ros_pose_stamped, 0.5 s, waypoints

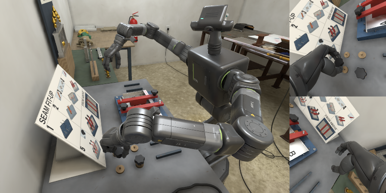R 564 -243 973, 0 0 -100, 93 36 0, 47, tips 15 16 124, 24 77 125, 6 77 125, -10 40 66, -22 39 59. L 638 282 879, 0 0 -100, -56 83 1, 30, tips 15 -25 124, 24 -69 125, 6 -70 125, -10 -40 61, -21 -40 55. Base. Camera 677 658 1353, -28 -79 -55, -95 32 2
right_pose: {position: {x: 0.5639, y: -0.2426, z: 0.9734}, orientation: {x: -0.565, y: -0.825, z: 0.001, w: 0.000}}
right_gripper: {position: 0.0465}
right_thumb: {thumb_x: 0.0150, thumb_y: 0.0158, thumb_z: 0.1240}
right_index: {index_x: 0.0240, index_y: 0.0772, index_z: 0.1251}
right_middle: {middle_x: 0.0061, middle_y: 0.0775, middle_z: 0.1251}
right_ring: {ring_x: -0.0100, ring_y: 0.0399, ring_z: 0.0660}
right_little: {little_x: -0.0216, little_y: 0.0395, little_z: 0.0592}
left_pose: {position: {x: 0.6380, y: 0.2815, z: 0.8789}, orientation: {x: 0.290, y: -0.957, z: -0.002, w: 0.002}}
left_gripper: {position: 0.0296}
left_thumb: {thumb_x: 0.0148, thumb_y: -0.0252, thumb_z: 0.1240}
left_index: {index_x: 0.0239, index_y: -0.0694, index_z: 0.1253}
left_middle: {middle_x: 0.0056, middle_y: -0.0701, middle_z: 0.1249}
left_ring: {ring_x: -0.0096, ring_y: -0.0401, ring_z: 0.0612}
left_little: {little_x: -0.0210, little_y: -0.0400, little_z: 0.0554}
base: {forward: 0.0000, left: 0.0000, turn_left: 0.000}

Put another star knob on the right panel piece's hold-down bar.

right_pose: {position: {x: 0.5637, y: -0.2430, z: 0.9736}, orientation: {x: -0.565, y: -0.825, z: 0.001, w: 0.000}}
right_gripper: {position: 0.0463}
right_thumb: {thumb_x: 0.0151, thumb_y: 0.0158, thumb_z: 0.1240}
right_index: {index_x: 0.0240, index_y: 0.0773, index_z: 0.1251}
right_middle: {middle_x: 0.0061, middle_y: 0.0775, middle_z: 0.1250}
right_ring: {ring_x: -0.0100, ring_y: 0.0398, ring_z: 0.0659}
right_little: {little_x: -0.0214, little_y: 0.0395, little_z: 0.0589}
left_pose: {position: {x: 0.6154, y: 0.1785, z: 0.9467}, orientation: {x: 0.425, y: -0.905, z: -0.004, w: 0.001}}
left_gripper: {position: 0.0151}
left_thumb: {thumb_x: 0.0168, thumb_y: -0.0392, thumb_z: 0.1201}
left_index: {index_x: 0.0229, index_y: -0.0609, index_z: 0.1233}
left_middle: {middle_x: 0.0056, middle_y: -0.0632, middle_z: 0.1229}
left_ring: {ring_x: -0.0095, ring_y: -0.0411, ring_z: 0.0571}
left_little: {little_x: -0.0208, little_y: -0.0404, little_z: 0.0520}
